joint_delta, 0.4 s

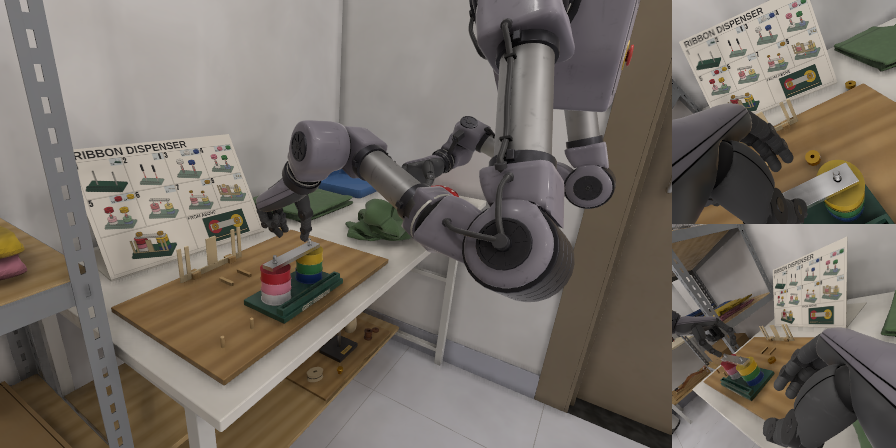R joints -26 -4 138 58 -84 8, 271 -42 175, -30 82 -50, 94 34 0, 29, tips 15 25 125, 22 69 126, 5 69 125, -13 70 122, -33 70 109. L joints -23 32 136 26 -68 29, 367 295 150, 1 -25 -97, -100 -1 0, 39, tips 15 -20 125, 23 -74 126, 5 -73 125, -11 -40 65, -27 -38 59. Torso joints 522. Base. Camera -102 835 437, 53 -77 -35, -82 -57 3

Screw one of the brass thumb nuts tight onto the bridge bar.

Rt500500500i500500500m500499500r500500500l500500500 L500506503503498505499t500500500i500499500m500500501r500500500l500500500 B500500500
